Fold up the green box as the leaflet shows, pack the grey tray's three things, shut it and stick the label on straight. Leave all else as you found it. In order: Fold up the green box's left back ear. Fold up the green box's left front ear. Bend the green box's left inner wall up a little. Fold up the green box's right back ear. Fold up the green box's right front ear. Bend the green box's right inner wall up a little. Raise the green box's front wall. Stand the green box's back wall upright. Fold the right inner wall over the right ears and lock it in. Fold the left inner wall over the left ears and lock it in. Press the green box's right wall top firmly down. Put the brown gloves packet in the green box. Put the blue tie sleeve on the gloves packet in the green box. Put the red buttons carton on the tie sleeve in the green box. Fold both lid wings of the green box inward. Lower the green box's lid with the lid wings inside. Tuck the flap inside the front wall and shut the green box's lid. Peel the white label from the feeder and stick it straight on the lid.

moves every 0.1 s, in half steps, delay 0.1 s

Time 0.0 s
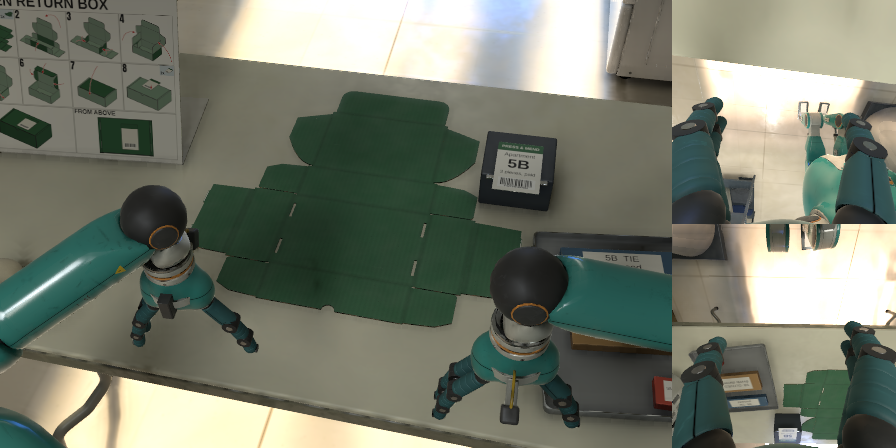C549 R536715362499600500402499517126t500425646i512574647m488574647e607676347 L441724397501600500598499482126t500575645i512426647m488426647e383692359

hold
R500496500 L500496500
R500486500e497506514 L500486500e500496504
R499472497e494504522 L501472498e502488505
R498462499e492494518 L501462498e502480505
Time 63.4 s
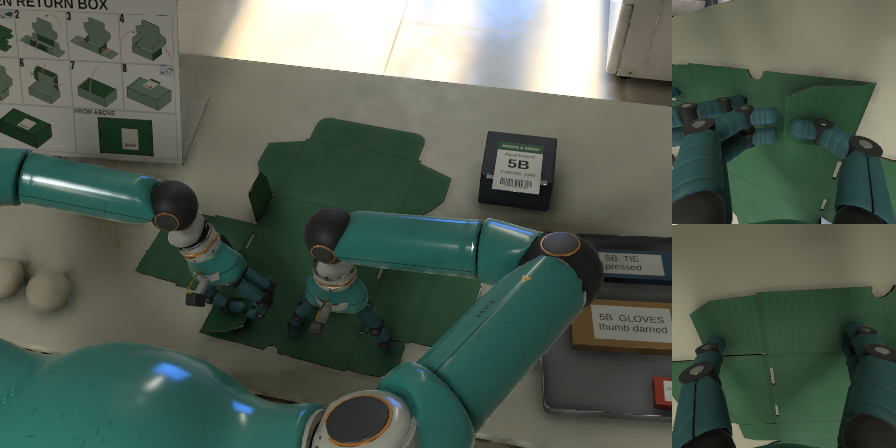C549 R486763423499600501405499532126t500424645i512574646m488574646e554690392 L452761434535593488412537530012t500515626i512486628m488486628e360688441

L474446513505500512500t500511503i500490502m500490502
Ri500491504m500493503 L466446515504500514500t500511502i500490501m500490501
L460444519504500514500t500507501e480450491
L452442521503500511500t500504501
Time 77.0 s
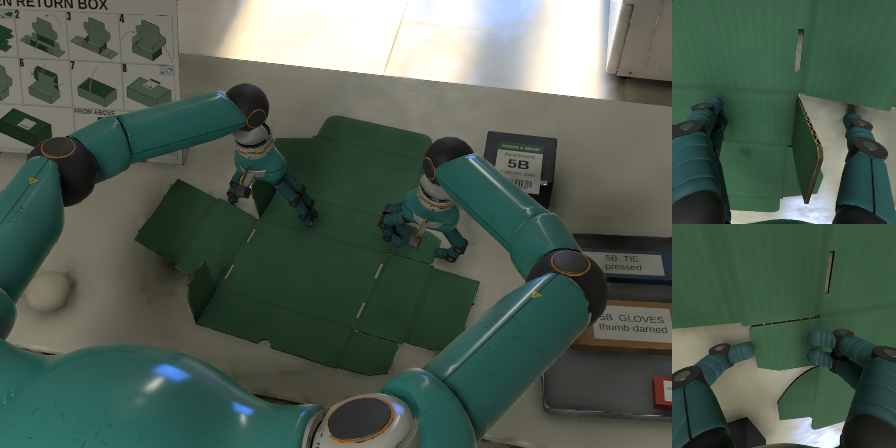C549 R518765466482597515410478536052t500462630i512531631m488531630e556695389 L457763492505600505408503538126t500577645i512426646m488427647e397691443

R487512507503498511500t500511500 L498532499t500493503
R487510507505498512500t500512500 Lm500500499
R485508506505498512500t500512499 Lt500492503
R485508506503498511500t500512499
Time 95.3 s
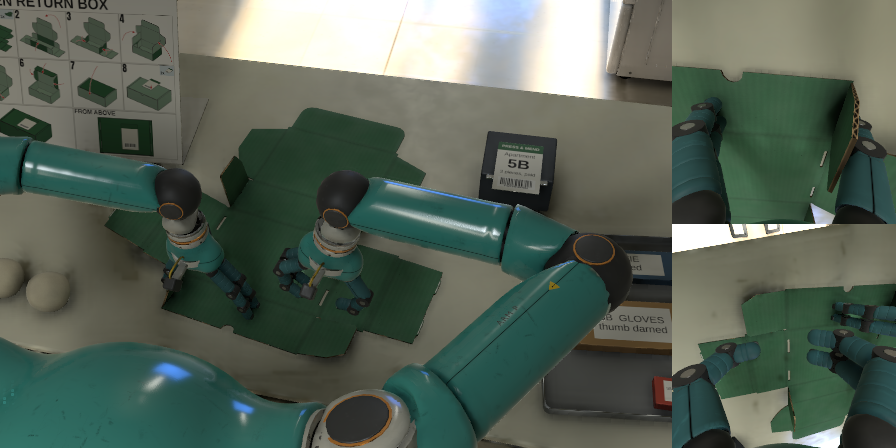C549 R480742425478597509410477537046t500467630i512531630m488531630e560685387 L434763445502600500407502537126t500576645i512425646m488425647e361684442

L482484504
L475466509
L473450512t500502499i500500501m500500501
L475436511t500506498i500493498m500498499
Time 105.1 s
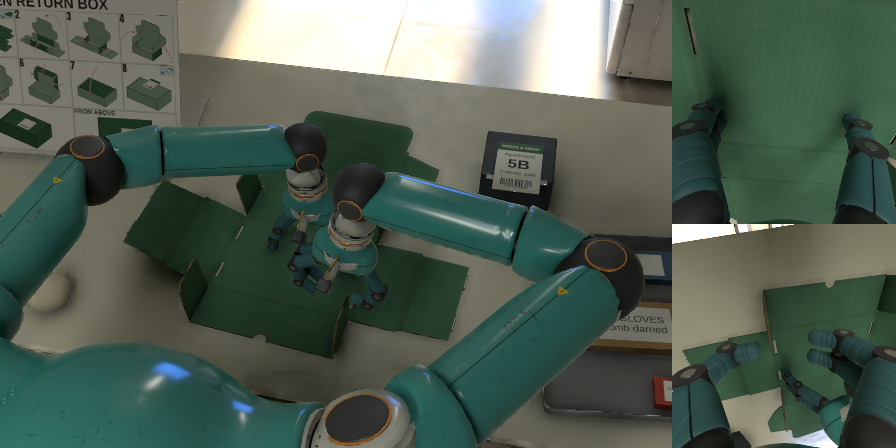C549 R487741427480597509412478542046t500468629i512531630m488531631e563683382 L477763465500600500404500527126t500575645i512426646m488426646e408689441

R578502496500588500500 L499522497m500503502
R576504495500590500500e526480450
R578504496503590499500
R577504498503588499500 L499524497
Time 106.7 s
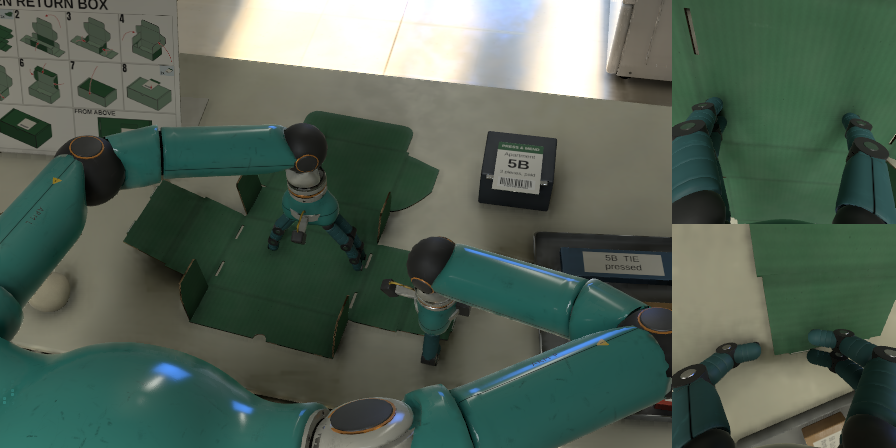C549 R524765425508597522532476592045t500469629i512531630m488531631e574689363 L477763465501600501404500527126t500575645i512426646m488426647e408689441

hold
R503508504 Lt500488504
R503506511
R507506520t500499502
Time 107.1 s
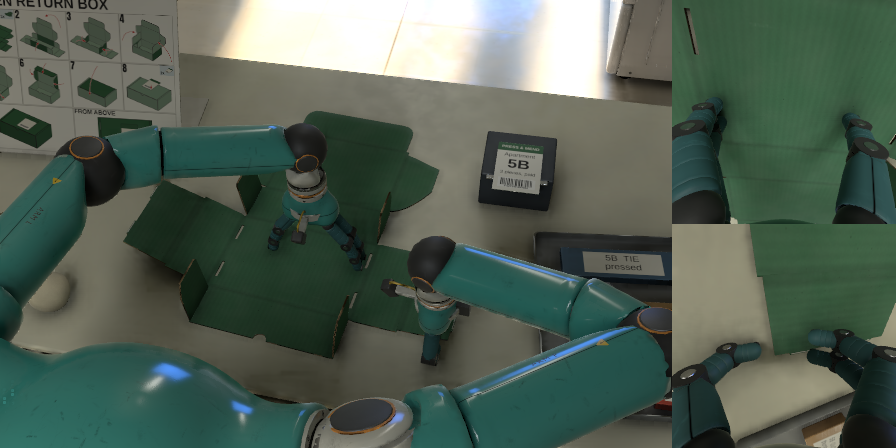C549 R524766425507597522532477592045t500468628i512531630m488531631e574689363 L477763465501600501404500527126t500575645i512426646m488426647e408689441

R509506525t500499502
R510506526 Lt500488504
R509504528 Lt500488505
R509504528
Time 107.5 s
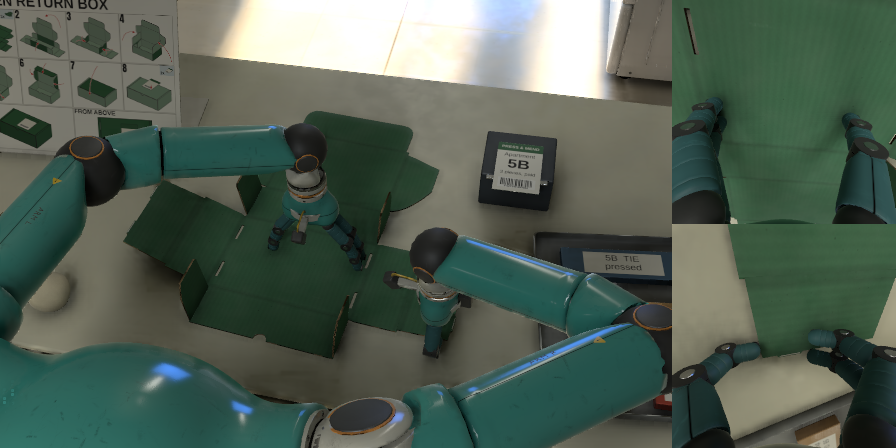C549 R525765429507597522532477592047t500467629i512531630m488531631e573689365 L477763465501600501404500527126t500575645i512426646m488426647e408689441

R508506523t500503502
Rt500505501 Lm500504501
R503506511508502498500t500507501 Lt500489504
R503506511512502495500t500508501
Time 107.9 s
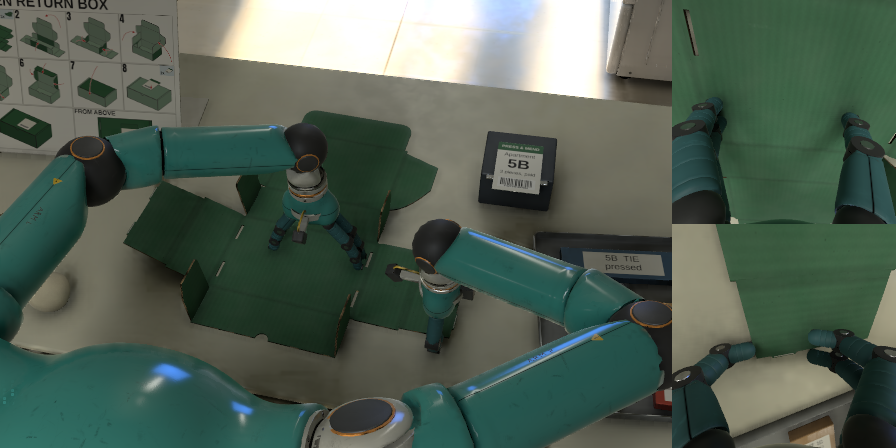C549 R526765431507597521531478592052t500462630i512531630m488531631e572689366 L477763465500600501403500526126t500575646i512426646m488426647e408689441

R503506511515500494500t500509500 Li500505503
R503506511515500494500t500510500
R504506509511500497500t500510500 L498528495t500490504
Rt500509500 Lt500490503i500506502m500503502
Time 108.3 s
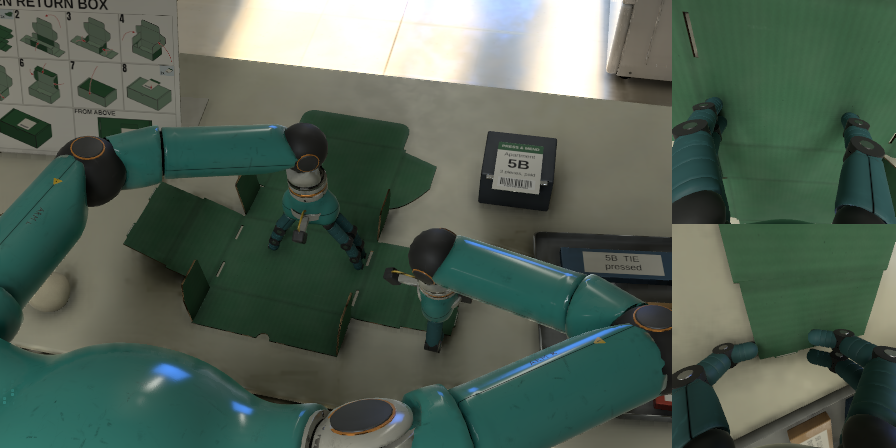C549 R526764431510595528531470590049t500465630i512531630m488531631e573690365 L477763466500600501403500526126t500575646i512425647m488426646e408689441

R503506511505502498500
R504504514506502497500 Lt500491503
R504502514507500495500t500508499
R502502513507500495500t500509498
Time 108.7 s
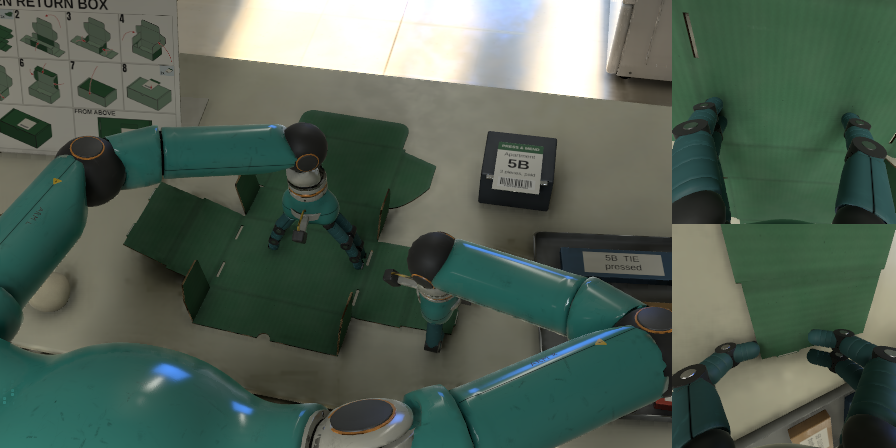C549 R526764431511595530531468590047t500467631i512531630m488531631e573689364 L477763466501600501403500525126t500575646i512426647m488426647e408689441

R502498513508500493500
R502494513508500491500
R500490512505500491500 L498528492496504500500
R499486511505500491500 L498528492t500491503i500506501
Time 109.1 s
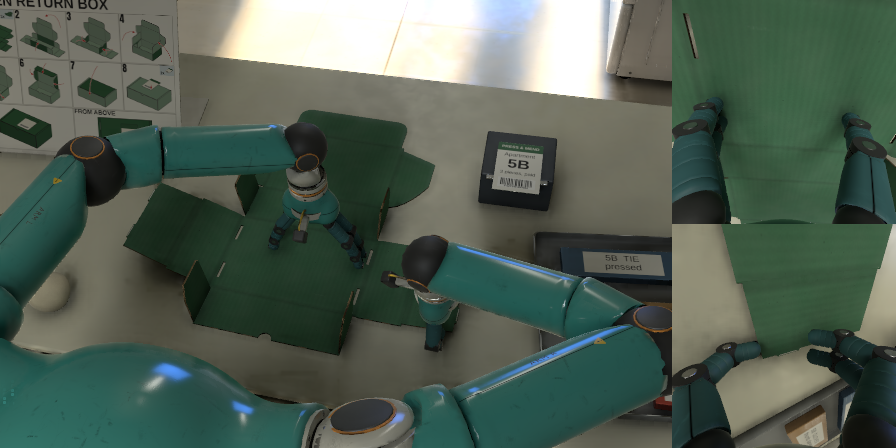C549 R527763432516593533528464589046t500468631i512531630m488531631e573690365 L477763466501600501403501525126t500575646i512426647m488427647e408689441

hold
Rt500507498 Lm500502500
hold
Rt500505498 Li500504502
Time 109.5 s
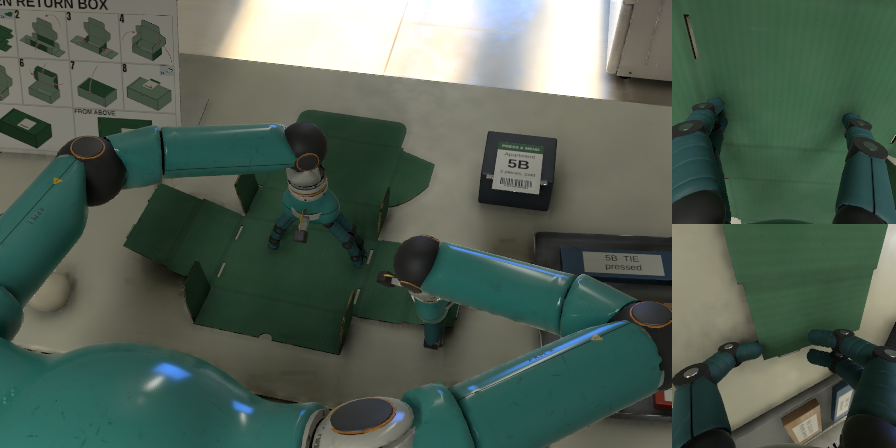C549 R526762432519592534527462588045t500469630i512531630m488531631e572690366 L478763466501600501403501525126t500576645i512427646m488427647e408689441

R501496510503500499500t500505499
R499490511506496494500
R497482514507492488500t500504499 Lm500502501
R494474515508492482500
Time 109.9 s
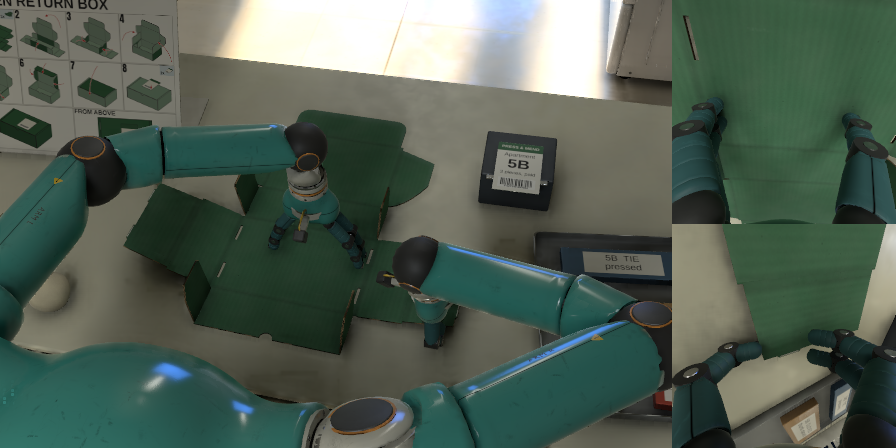C549 R526761432520591536525460588045t500469630i512531630m488531631e572690366 L477763466501600501403500525126t500575645i512426646m488426646e408689441

R491468516508496477500t500504499e487494532
R488462516506498478500t500504499e479490541
R483458518504498481500 Lm500501501
R479454518502498488500
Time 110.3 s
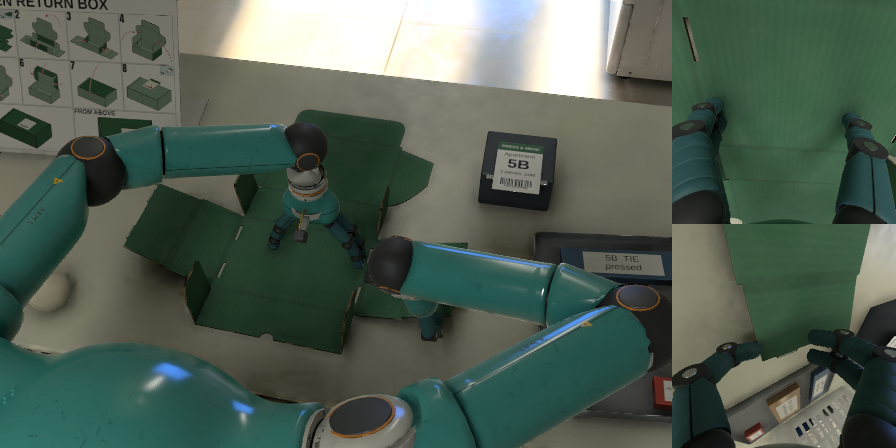C549 R525755433532586540515453587046t500467631i512531630m488531631e569689372 L477763466501600501403500525126t500576645i512426646m488426646e408689441

R476452519501500494500
R470450520 Li500504502
R465452522 Lt500491504
R460454521
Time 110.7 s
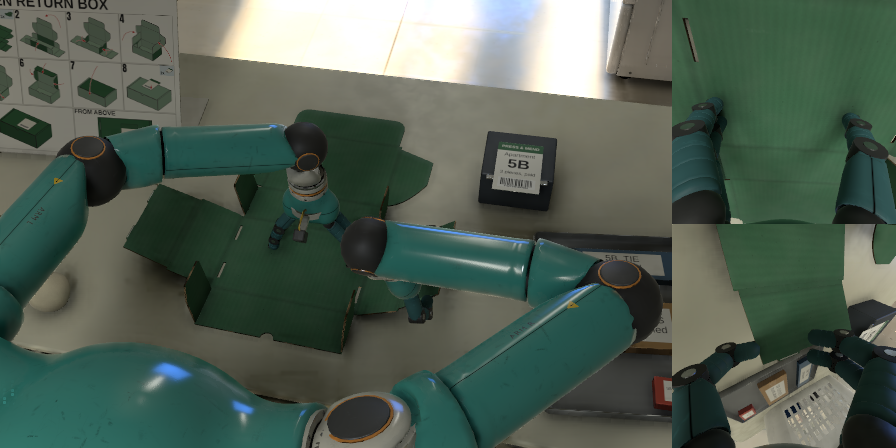C549 R520745435537584541512453587047t500467631i512531630m488531631e565686379 L477763466501600501403500525126t500575645i512426646m488426647e408689441

R458458522
R457464524 Li500504502
R458472525t500506499e464486539 Lt500491503
R473484519
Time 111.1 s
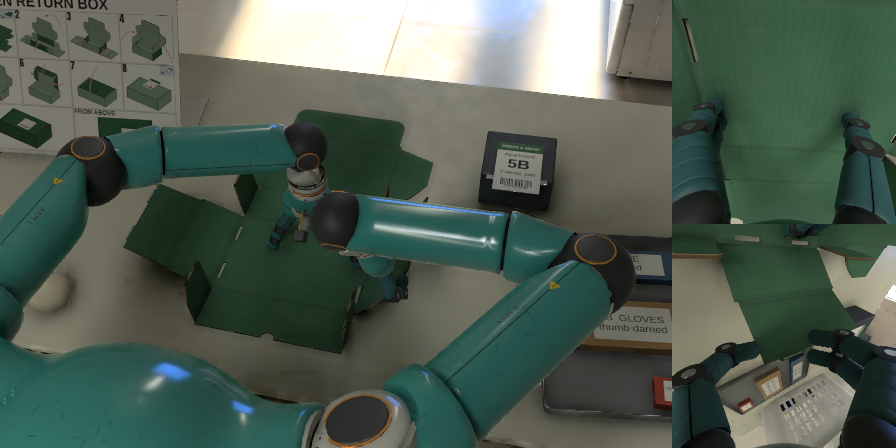C549 R511736437537584540512453587047t500467630i512531630m488531631e559684387 L477763466501600501403500525126t500575646i512426647m488426647e408689441

R490494513 Lt500492503
hold
hold
R524516498 Lt500492503
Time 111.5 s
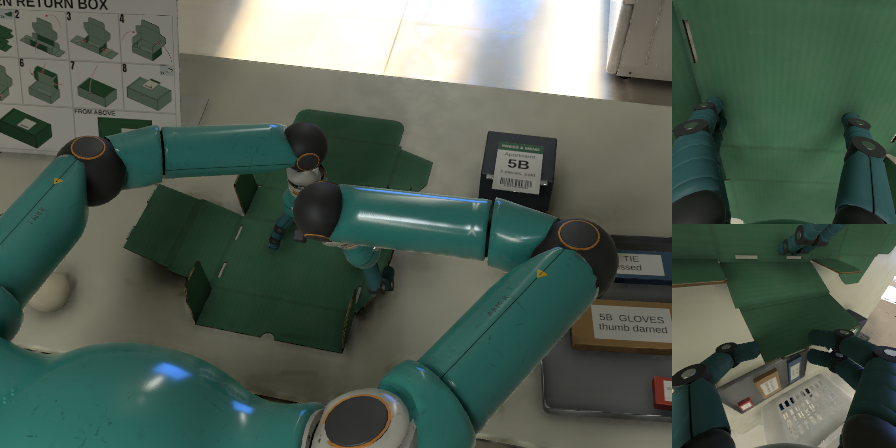C549 R507734439537584541512453587046t500467630i512531630m488531631e556683390 L477763466501600501403500525126t500575646i512426647m488426647e408689441

R547534485500498500500t500506500
R555546483497500501500
R548550484495502502500
R530538475489504503500t500501500
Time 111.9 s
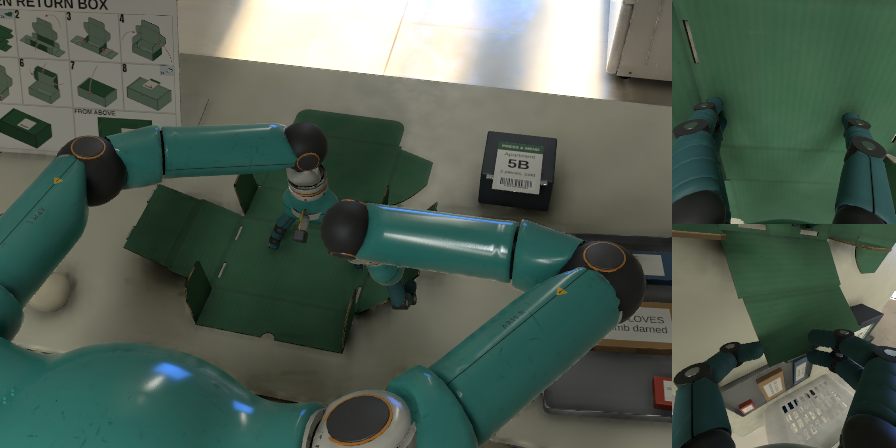C549 R516741435537584539512454588043t500471630i512531630m488531631e562685383 L478763466501600501403500525126t500575646i512426647m488426647e408689441

R515516469481506505500 Lt500493502i500504501
R503474479475508509500t500497500
R499442493473508508500t500496500
R498456499482504504500 Lm500502500
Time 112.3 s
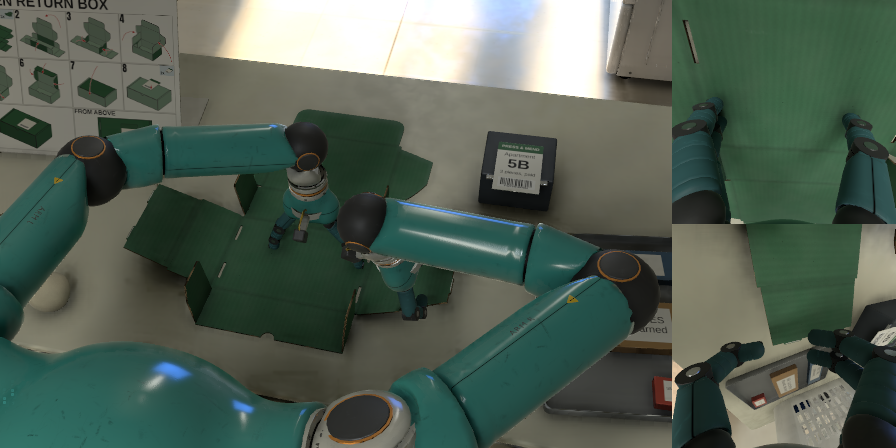C549 R519740430534591525518468593043t500471630i512531630m488531631e565684379 L478763466501600501403501525126t500576645i512426647m488426647e408689441

Lt500492503
hold
hold
R480502495489466503500e501488498 L496506491
R458502488478430506500 L495488493t500490503i500507501m500506501
